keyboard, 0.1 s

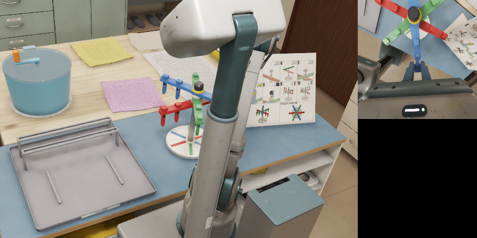R 269 738 1213, 0 100 0, 48 0 88, 17. Base. Camera 1901, 6 60 80, 99 -10 0

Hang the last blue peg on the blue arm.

> f2 x17
